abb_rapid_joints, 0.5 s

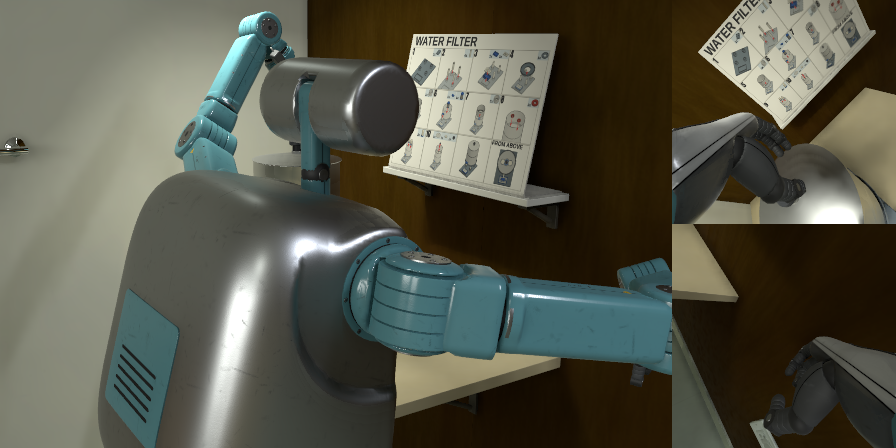R joints 96 30 -90 77 -117 52 -146, 686 -128 72, 0 0 -100, 93 36 0, 20, tips 16 23 106, 17 72 108, 6 43 74. L joints 138 72 -67 63 82 -107 -14, 470 578 437, 0 1 -100, -100 7 0, 46, tips 15 -16 124, 24 -77 125, 6 -77 125. Torso joints 168. Base. Camera -395 -864 618, 53 82 -23, 84 -54 1
T_ROB_R: MoveAbsJ [96.1,29.6,-89.7,76.9,-116.8,51.9,-145.8], vmax, fine, tool0;
T_ROB_R: g_MoveTo 19.8;
T_ROB_R: Set_thumb [16.4,22.7,106.3];
T_ROB_R: Set_index [16.6,71.7,107.8];
T_ROB_R: Set_middle [6.3,43.4,73.8];
T_ROB_L: MoveAbsJ [138.4,72.3,-66.8,62.9,82.0,-107.0,-13.9], vmax, fine, tool0;
T_ROB_L: g_MoveTo 46.1;
T_ROB_L: Set_thumb [14.8,-16.1,124.1];
T_ROB_L: Set_index [24.0,-77.1,125.3];
T_ROB_L: Set_middle [6.3,-77.3,125.4];
Set_torso [167.5];
Set_base [0.0,0.0,0.0];

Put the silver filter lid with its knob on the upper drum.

T_ROB_R: MoveAbsJ [96.1,29.7,-89.7,77.0,-116.8,51.9,-145.8], vmax, fine, tool0;
T_ROB_R: g_MoveTo 20.0;
T_ROB_R: Set_thumb [16.3,22.7,106.3];
T_ROB_R: Set_index [16.9,71.7,107.7];
T_ROB_R: Set_middle [6.3,43.7,73.4];
T_ROB_L: MoveAbsJ [135.8,72.0,-68.4,84.9,91.4,-104.4,7.1], vmax, fine, tool0;
T_ROB_L: Set_thumb [14.8,-15.7,124.1];
T_ROB_L: Set_index [23.9,-77.6,125.3];
T_ROB_L: Set_middle [5.9,-77.6,125.3];
Set_base [0.0,0.1,0.0];
